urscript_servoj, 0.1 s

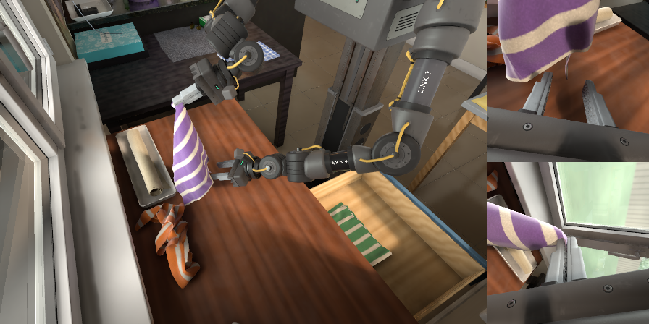R joints 57 -6 -61 82 -67 -107 36, 640 22 1181, 87 -24 -42, 45 5 89, 2. L joints 29 26 -67 77 -3 -5 40, 574 64 900, 60 -67 -44, -75 -67 0, 41. Torso joints 940. Camera 783 602 1606, -32 -57 -76, -86 51 -1
servoj([1.0019, -0.1096, -1.0605, 1.4343, -1.1661, -1.8668, 0.6272]) # right
rq_move(251) # right
servoj([0.5051, 0.4604, -1.1734, 1.3401, -0.0579, -0.0795, 0.6916]) # left
rq_move(159) # left
set_torso([0.940])

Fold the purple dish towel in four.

servoj([1.0018, -0.1100, -1.0606, 1.4343, -1.1666, -1.8673, 0.6262]) # right
rq_move(255) # right
servoj([0.5211, 0.4279, -1.1749, 1.2949, -0.0693, -0.0753, 0.6934]) # left
rq_move(166) # left
